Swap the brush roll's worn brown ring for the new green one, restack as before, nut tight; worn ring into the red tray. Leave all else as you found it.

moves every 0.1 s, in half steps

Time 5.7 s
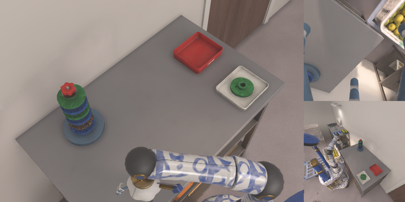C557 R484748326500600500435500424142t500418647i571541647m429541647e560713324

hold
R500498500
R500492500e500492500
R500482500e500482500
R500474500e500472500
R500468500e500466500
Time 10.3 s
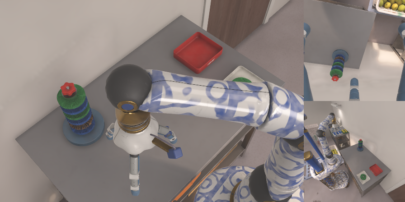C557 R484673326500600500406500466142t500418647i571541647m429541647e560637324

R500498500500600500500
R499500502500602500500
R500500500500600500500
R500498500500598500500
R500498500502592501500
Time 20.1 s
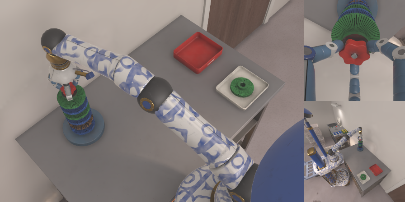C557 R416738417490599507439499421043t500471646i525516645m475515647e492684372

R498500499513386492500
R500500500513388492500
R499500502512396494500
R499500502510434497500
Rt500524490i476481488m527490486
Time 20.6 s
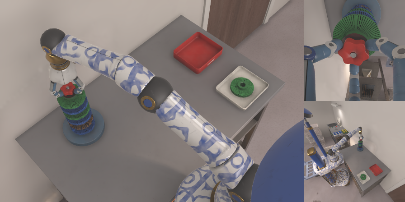C557 R416738417490599506525509404043t500469647i526513645m476514646e492685374

R500500503503496502500
hold
hold
R500500503502502501500t500519493i481486492m520492491
R500500503502504501500t500507498i493495498m507497498
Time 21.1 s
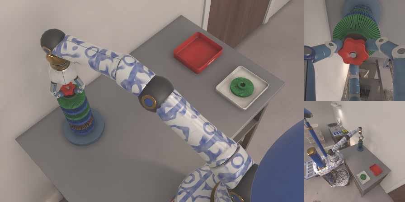C557 R416738417490599506527509404043t500469647i526513645m476514646e493684374

R500500503500506503500t500499500i500500501m499500500
R499500504500506503500t500499500i501500500m499501500
R499500504502506501500t500498500i501501500m499501500
R499500502500514503500t500498500i502501500m499500500
R500500500496552505500t500494499i505503500m496502499
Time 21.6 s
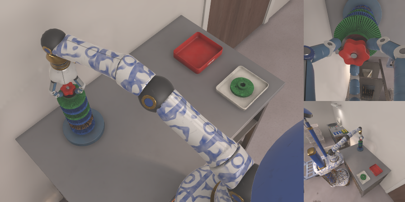C557 R416738418489599507520509403049t500466648i529515645m473516646e493684374

R500500500490594507500t500494500i508506501m492504500
R498500499488614509500t500495499m492504500
R500498500488618509500i503503501m495502501
R502498501488618509500m499501500
R500500500487618511500i499500500
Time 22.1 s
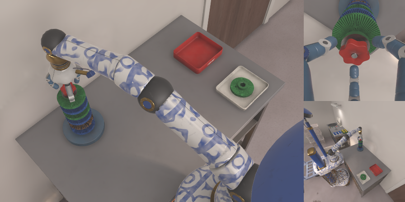C557 R416738418489599508430498429065t500460646i535520646m465520647e492683372

R500500500487618511500m501500500
R500498500486618509500
R500500500486618509500
R500502500487618508500
R503498500488618509500
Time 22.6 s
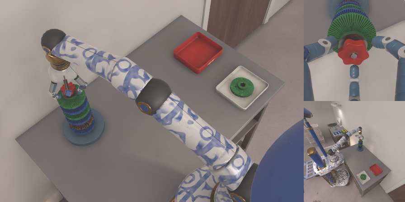C557 R416738418489599507406488530064t500460646i535520646m466520647e491683370

R500498500488618509500
R500500500487618511500
R500502500487618511500
R502498501488618509500
R500498500487618508500e498504499
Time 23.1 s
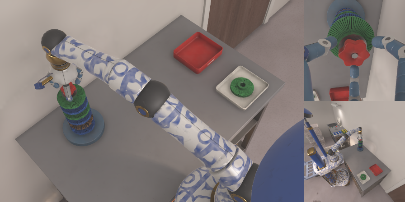C557 R416738418489599508485491598064t500460646i535520646m466520647e490682368

R500500500487618511500
R502500501487618511500
R501498498488618509500
R500500500488618509500
R500500500488618509500
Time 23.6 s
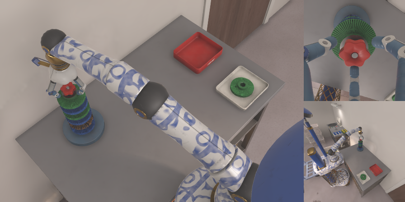C557 R416738417489599508581504559064t500460646i535520646m466520647e489682367

R500498500487618511500
R500500500487618511500
R500500500488610509500
R500498500492568504500
R500498500496526502500
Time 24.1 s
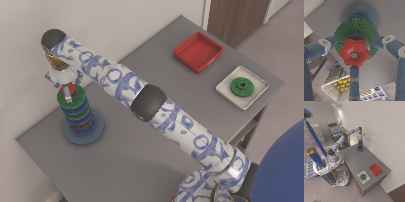C557 R416737417489599507594513468064t500460646i535520646m466520647e488682365

R500500500500504500500
hold
Rt500502500i498499500m502498500
Rt500505500i496498500m504497500
hold
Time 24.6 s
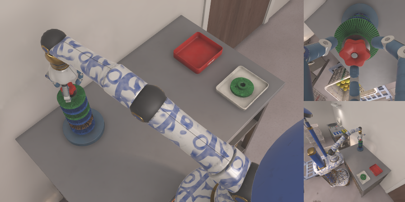C557 R416738418489599507593513466061t500462646i533519646m467519647e488682365

Rt500505500i496498500m504498500
Rt500505500i496498500m504498500
Ri496497500m504498500
Rt500505500i496497500m504498500
Rt500505500i496498500m501500500
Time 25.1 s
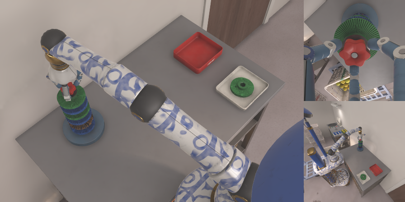C557 R416738417489599508593513466048t500469647i528516647m472516647e488682365

Rt500502499i497498499m504498499
Rt500508497i488493496m513493495
Rt500515494i481489491m521488491
Rt500517493i478488490m523487489
R500500500500492500500m522488490
R502498501505452496500t500516494
R502498501510408493500
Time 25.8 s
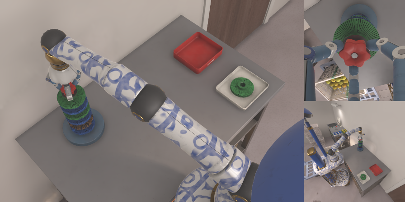C557 R416738417489599507597512480044t500471646i526516646m473514646e488682365

R500498500512384491500
R502498501513380492500
R502498501513380492500
R502498501514380491500
R502500501514380491500
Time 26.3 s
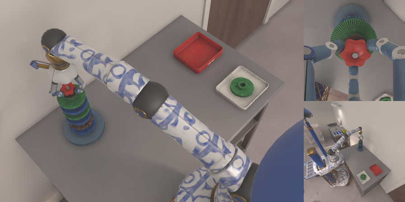C557 R416738417489599506554500584044t500472645i526516646m473514646e489682367

R502498501514380491500i479487490m523491491
R500498503514380491500
R499498502516380492500
R499498502516380492500t500513496i479486489m524490490
R498498503516382492500
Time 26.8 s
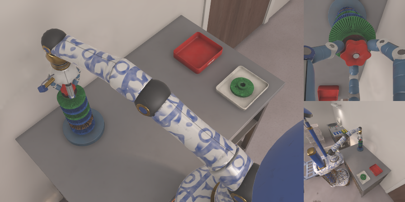C557 R416738417490599506459490590044t500473645i526517647m473515647e491682369

R498498503515380493500
R498498503515380493500i479485489m525491489
R496498502516380492500
R497500500516380492500
R497500500513380492500
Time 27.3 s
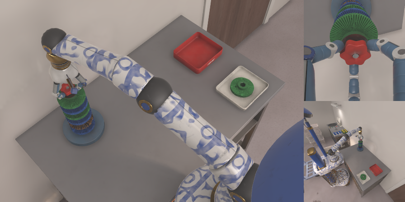C557 R416737418490599507401490502044t500472645i526516646m473515647e492682371

R496500499513380492500
R496500499515380493500
R498500499515380493500i480487491m526492488
R498500499515380493500
R498500499513380492500t500515495i482487493
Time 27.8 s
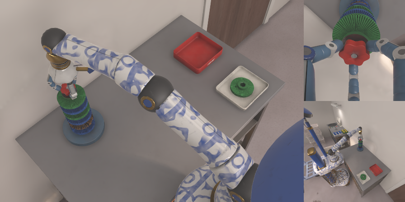C557 R416737417490599506464502407044t500470646i525515644m473514647e493683373

R498500499513380492500
R497500500515390493500
R500500500510430497500
R500500500506472499500t500517493i482489493m524493489
R499500502
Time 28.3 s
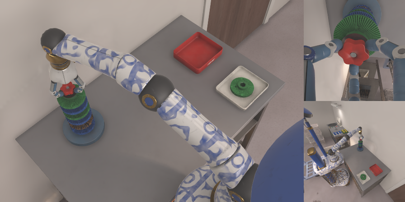C557 R416737417490599507528509404044t500469647i526514645m474514646e493683374

hold
hold
R499500502500504503500t500514495i486492495m517494493
Rt500505499i495497499m506498498
R499500502502504501500t500499500i500500501m499500500
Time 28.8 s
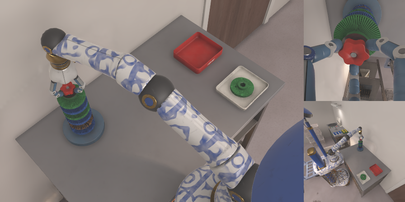C557 R416737417490599507526509404045t500469647i527514645m474515646e493684374

R500500500502506501500t500499500i501501500m499500500
Rt500498500i501501500m499500500
R499500502499512502500t500498500i501501500m499501500
R499500502495552504500t500494499i504503500m495503500
R500500500491594508500t500494499i507506501m493505500
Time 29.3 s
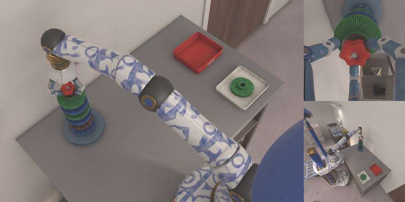C557 R416737418490599507498507400054t500464647i530516645m470517646e493684373

R501498498488612509500i507506501m494504500e501498498
R502496501487616511500t500498500i503503501m497502500
R499500502487616511500
R500500500488618509500
R501500498487618508500
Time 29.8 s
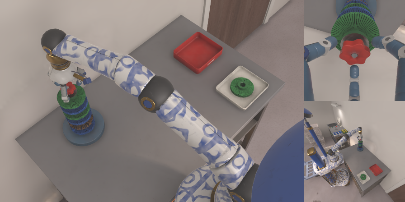C557 R416737418489599508411494455064t500460646i534520646m466520646e493682372

R500500500486616509500
R500500500487616511500
R500498500488618509500
R501498498487618508500
R500500500486618509500
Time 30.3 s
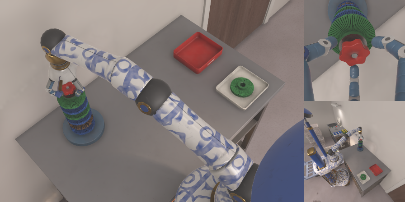C557 R416737417490599507419487558064t500460646i534520646m466520646e491682370

R502500501487616511500
R500500500488616509500
R500500500488616509500
R500500500488618509500
R500498500488616509500
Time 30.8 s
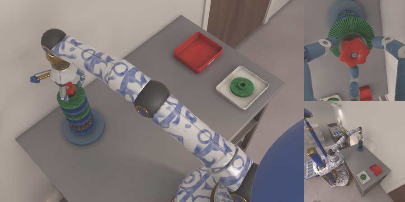C557 R416737418489599507515494599064t500460646i534520646m466520646e490682368

R498498499487618511500
R500500500487616511500
R503500500488616509500
R501498498488618509500
R500498500488618509500
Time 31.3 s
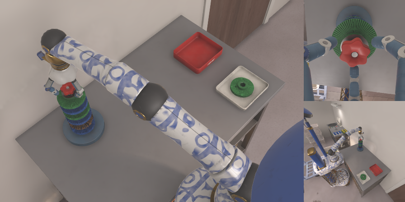C557 R416737417489599508594508533064t500460646i534520646m466520646e489682366

R500500500488618509500
R500500500488608509500
R500500500492568507500
R502500501496526502500
hold
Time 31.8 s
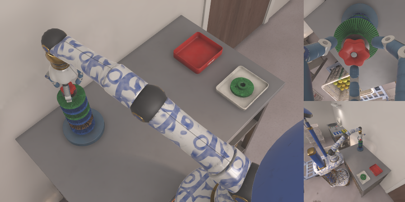C557 R416737417489599507595512470064t500460646i534520646m466520646e488682365

R500500500
Rt500503500i498499500m502499500
Rt500505500i496498500m504498500
hold
Rt500505500i496498500m504498500
Rt500505500i496498500m504498500
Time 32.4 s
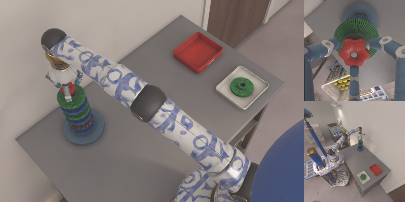C557 R416737417489599507595512470056t500465646i531518646m469518646e488682365

Rt500505500i496498500m504498500
Rt500505500i497498500m504498500
Rt500499500i497498500m504498500
Rt500503499i497498499m503498499
Rt500510497i488493496m511493496
Rt500518494i481489492m519489492
Rt500519493i479488491m521488490
R500498500503492500500
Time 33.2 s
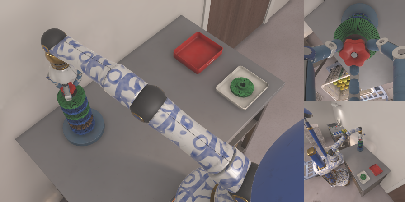C557 R416737417489599507595512470045t500470646i526516646m474515646e488683365

R500498500505452496500
R500498500510408493500i480487491
R502498501512386491500
R502498501513380492500
R502498501513380492500
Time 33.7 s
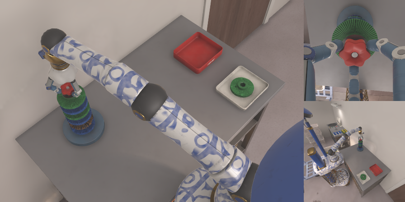C557 R416737417489599507593507537044t500471646i526517647m474515646e489682366

R502498501514382491500t500516494i480485490m521489491
R499498502514382491500
R499498502514382491500
R500498503514382491500
R500500503514382491500i480485489m523490490
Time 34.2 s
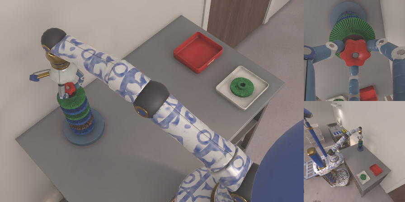C557 R416737417489599506498494600044t500472645i526517647m473515646e490683368

R500500503516382492500
R499500502516382492500
R498498503516382492500
R498500503516382492500
R496500502516380492500
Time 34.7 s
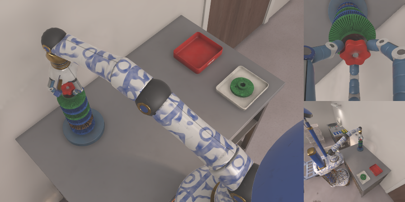C557 R416737417490599507411488544044t500472645i526516647m473515647e491682370

R496500502513380492500
R497500500513382492500
R497500500515382493500
R497500500515380493500t500514496m524490489
R497500500515382493500
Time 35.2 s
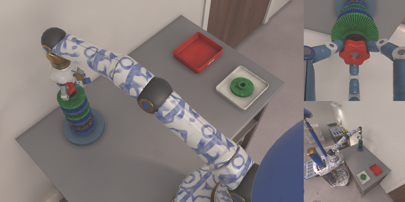C557 R416737417490599506421496439044t500471646i524516645m473515647e492683372

R497500500515382493500t500516495i483486492
R497500500514380491500
R497500500514380491500
R497500500512390494500
R499500502510430497500
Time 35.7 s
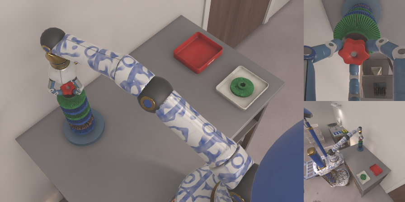C557 R416737417490599506516508402044t500469647i525514645m474514646e492684373

R499500502506474499500t500519493m522492491
hold
hold
R499500502502502501500t500514495i487491496m516494494
R499500502500504503500t500505499i495497499m506498499
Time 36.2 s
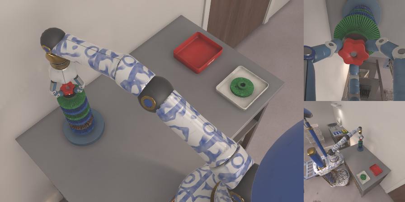C557 R416737417490599507527509404044t500469647i526514645m474514646e492684373

R499500502500506503500t500499500i500500501m499500500
Rt500499500i501501500m499500500
R499502502502504501500t500498500i501501500m499501500
R499502502502512501500t500498500i501501500m499501500
R499500502495552504500t500494499i504503500m495503500
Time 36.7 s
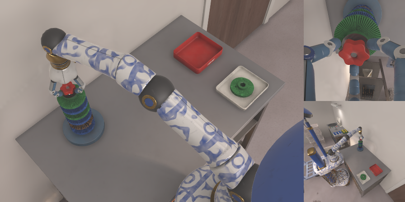C557 R416737417489599507521509403050t500466648i528515645m472516646e493683373

R498498499490594507500t500493499i508506501m493504500
R500500500488614509500t500495499e500500500
R502498501488616509500i504503501m497502500
R502498501488616509500i500500501
R498500499488616509500
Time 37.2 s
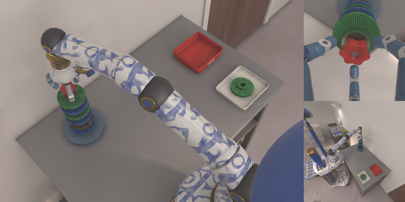C557 R416737418489599508430498428064t500460647i535520646m466520646e492683372

R500500497487618511500t500501500
R500500500487618511500
R502498501486616509500
R500500500486616509500
R500500500488616509500
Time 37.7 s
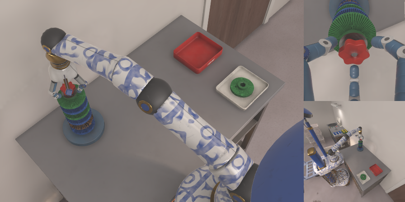C557 R416737418489599507402488518063t500461647i534520647m466520646e491683371

R500500500488616509500
R500500500488618509500
R500500500487616511500
R500498500487618511500
R502498501486618509500
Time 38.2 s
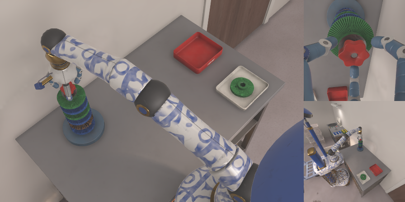C557 R416737418489599508482491598063t500461647i534520647m466520646e490682369

R500500500487616508500
R500500500488616509500
R500498500488618509500
R501498498488618509500
R500502500488616509500
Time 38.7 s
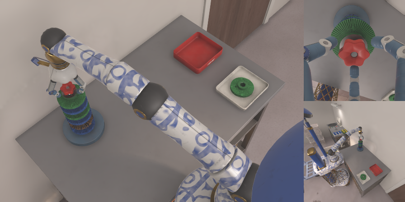C557 R416737418489599507572503570063t500461647i534520647m466520646e489683367

R500500500488616509500
R500500500487616511500
R500498500488610509500
R501498498494568505500
R500500500499526502500
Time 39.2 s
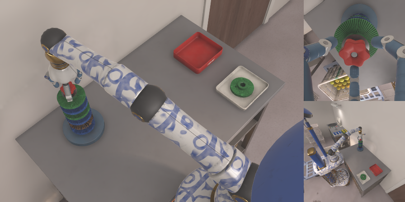C557 R416737417489599507595512472063t500461647i534520647m466520646e488683365

R500500500500504500500
hold
Rt500503500i497498500m502499500
Rt500505500i495497500m504498500
Rt500505500
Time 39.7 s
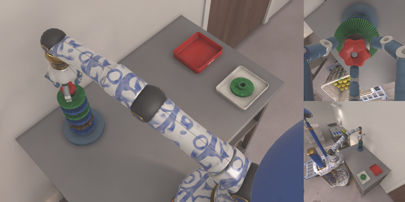C557 R416737417489599508595512471059t500463647i532518647m467519646e488683365

Rt500505500i495497500m504498500
Rt500505500i495497500m504498500
Rt500505500i495497500m504498500
Rt500505500i499500499m504498500
Rt500500499i500500499m501499500
Rt500507498i490494497m508495498
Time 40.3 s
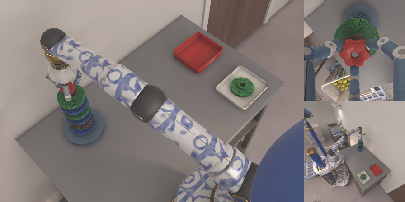C557 R416737418489599508595512471048t500469647i528516647m472517647e488683365

Rt500513495i481489493m515490494
R500498500500492500500t500519493i475486489m522487490
R500498500505452496500
R500498500510408493500i477487489
R501498498512386491500i479486489m522489490
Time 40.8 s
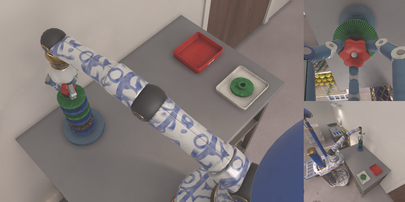C557 R416737418489599507598509515044t500471646i525516647m472514646e488683366

R501498498512380491500i479485489m522490490
R500498500513380492500
R502498501514382491500
R502498501514382491500
R502498501514382491500
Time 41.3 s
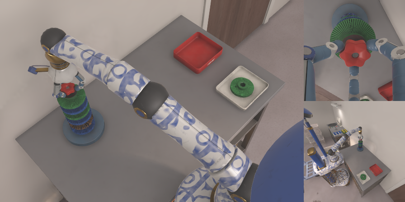C557 R416737417489599506531497595044t500472645i526516647m473515646e489683368

R500498503514382491500
R500498503516382492500t500515495i477484488m523490491
R500498503516380492500
R499498502516382492500
R498498503514382491500
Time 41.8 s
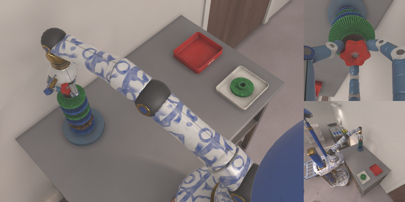C557 R416737417490599506430488570044t500472645i525516647m473516647e491683369

R498498503513382492500
R498498503515382493500
R497498500515382493500m523490489
R497500500515382493500
R496500502515382493500
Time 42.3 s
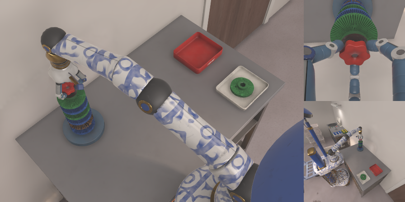C557 R416737417490599506406492468043t500471646i525516646m473516647e491683371

R497500500515382493500i480484490
R497500500515382493500
R497500500513382492500
R497500500514380491500
R497500500515382493500
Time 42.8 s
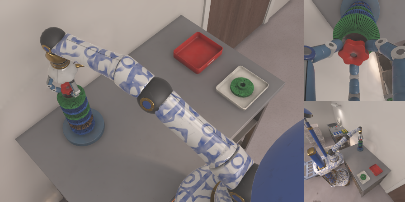C557 R416736417490599506485505401043t500469647i525514645m474515646e492684373

R499500502514390495500
R499500502510430497500t500519493i481487492m522492490
R496500502506474499500
hold
R499500502502500501500
